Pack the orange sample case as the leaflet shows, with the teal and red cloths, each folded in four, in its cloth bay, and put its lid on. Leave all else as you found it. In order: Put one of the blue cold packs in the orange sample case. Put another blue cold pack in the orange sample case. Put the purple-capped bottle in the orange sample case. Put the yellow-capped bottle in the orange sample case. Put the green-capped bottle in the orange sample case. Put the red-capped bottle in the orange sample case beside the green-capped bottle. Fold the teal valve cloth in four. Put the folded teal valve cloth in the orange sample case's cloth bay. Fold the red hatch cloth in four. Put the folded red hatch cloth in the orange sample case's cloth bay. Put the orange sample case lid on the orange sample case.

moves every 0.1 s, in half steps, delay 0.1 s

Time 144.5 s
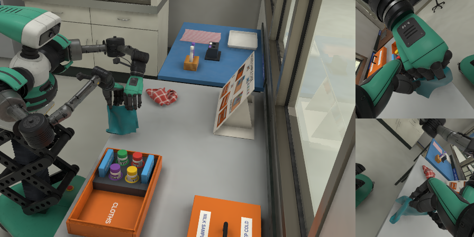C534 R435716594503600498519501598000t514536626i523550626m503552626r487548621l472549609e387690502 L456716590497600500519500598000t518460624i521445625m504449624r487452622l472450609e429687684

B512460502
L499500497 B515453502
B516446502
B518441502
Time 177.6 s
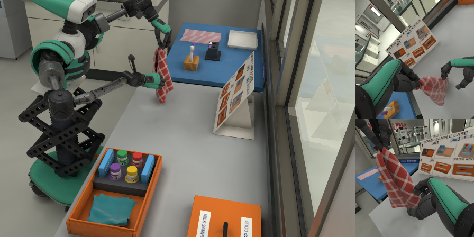C534 R477720663499562578599489510044t515518624i521576625m504577625r487577622l473579609e390699566 L488681681500600501406500533000t514461626i521449626m504449626r487453621l473451609e443659768

hold
hold
hold
hold
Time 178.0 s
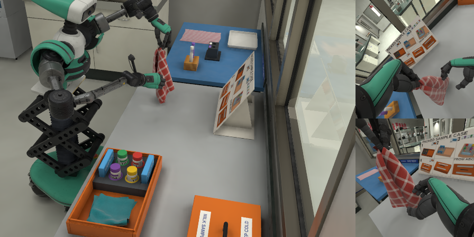C534 R477720663499562578599489510044t515518624i521576625m504577625r487577622l473579609e390699566 L488681681500600501406500533000t514461626i521449626m504449626r487453621l473451609e443659768

hold
hold
hold
hold
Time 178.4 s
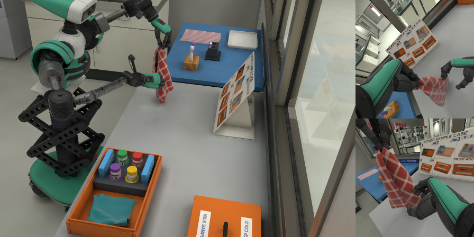C534 R477720663499562578599489510044t515518624i521576625m504577625r487577622l473579609e390699566 L488681681500600501406500533000t514461626i521449626m504449626r487453621l473451609e443659768

hold
hold
hold
hold
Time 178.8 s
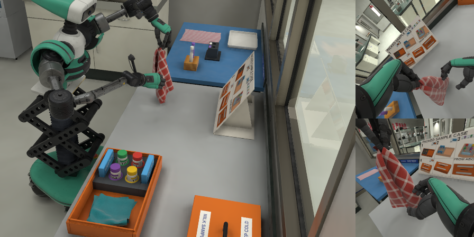C534 R477720663499562578599489510044t515518624i521576625m504577625r487577622l473579609e390699566 L488681681500600501406500533000t514461626i521449626m504449626r487453621l473451609e443659768

hold
hold
hold
hold
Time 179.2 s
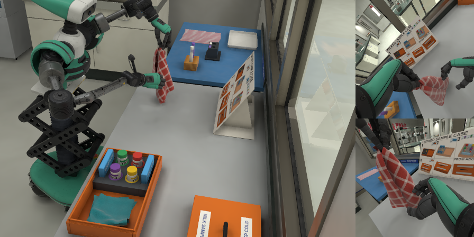C534 R477720663499562578599489510044t515518624i521576625m504577625r487577622l473579609e390699566 L488681681500600501406500533000t514461626i521449626m504449626r487453621l473451609e443659768

hold
hold
hold
hold
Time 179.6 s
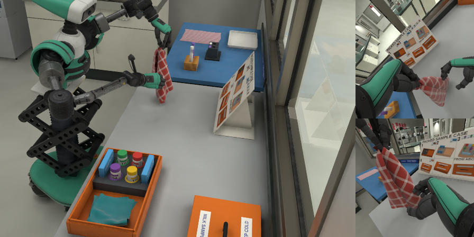C534 R477720663499562578599489510044t515518624i521576625m504577625r487577622l473579609e390699566 L488681681500600501406500533000t514461626i521449626m504449626r487453621l473451609e443659768

R502506510t500501500r500497500l500497500
R507512520t500506499i500497500m500499500
R511518531t500503500i500498500m500498500l500498500
R511522535t500504500i500498500m500499500r500496500l500496500e528508516
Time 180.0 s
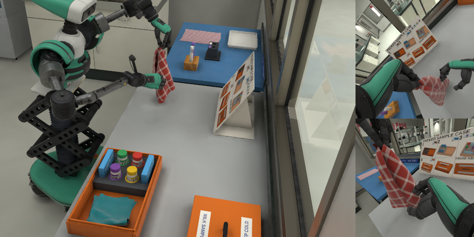C534 R478722667499562579599489511039t515521624i521574625m504576625r487574622l473576609e393701568 L488681681500600501406500533000t514461626i521449626m504449626r487453621l473451609e443659768

R510520533t501509499i500495500m501497500r500496500l500496500e526506515
R507514525t500501500i500499500m501500500r500499500l500499500
R503508514t500496500m500499500r500502500l500503500
Rl500503500
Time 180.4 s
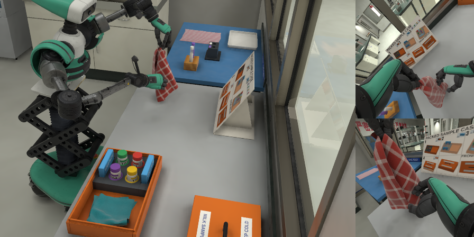C534 R480726673499562578599489511035t515524624i521572625m504574625r487572622l472574609e398702571 L488681682500600501406500533000t514461626i521449626m504449626r487453621l473451609e443659768

R500500500
hold
hold
hold
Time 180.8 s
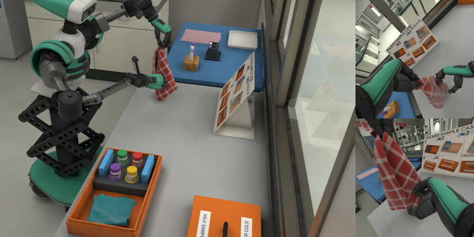C534 R480726673499562578599489510039t515520624i521573625m504574625r487574622l472576609e398702571 L488681681500600501406500533000t514461626i521449626m504449626r487453621l473451609e443659768

hold
hold
hold
hold
